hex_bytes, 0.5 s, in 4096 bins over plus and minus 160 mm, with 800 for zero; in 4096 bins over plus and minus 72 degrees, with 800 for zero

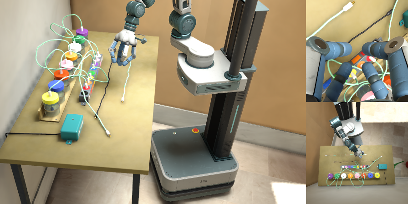R -108 873 1445, -26 88 -39, -94 -33 -13, 30, tips 0 -24 157, 24 0 158, 0 25 158, -25 0 157. Base. Camera 1049, 4 61 79, 100 -6 0

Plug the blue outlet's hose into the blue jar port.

D61897BE593C987AAACF1800800800800800800800800800800800800800800800
